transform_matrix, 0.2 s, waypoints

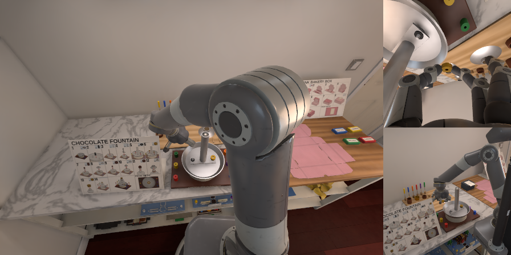R 524 212 172, 41 -28 -87, 58 81 1, 20, tips 0 -24 176, 30 95 176, 0 20 178, -30 96 176. Base. Camera 21 160 782, 70 3 -71, 4 -100 0
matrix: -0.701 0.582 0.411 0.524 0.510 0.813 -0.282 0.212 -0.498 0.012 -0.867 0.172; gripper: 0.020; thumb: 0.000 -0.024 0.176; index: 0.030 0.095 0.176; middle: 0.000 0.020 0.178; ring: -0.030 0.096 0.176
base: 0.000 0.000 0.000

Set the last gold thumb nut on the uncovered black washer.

matrix: -0.687 0.611 0.394 0.475 0.534 0.792 -0.296 0.200 -0.493 0.007 -0.870 0.181; gripper: 0.005; thumb: 0.000 -0.010 0.171; index: 0.030 0.094 0.177; middle: 0.000 -0.002 0.169; ring: -0.030 0.094 0.176
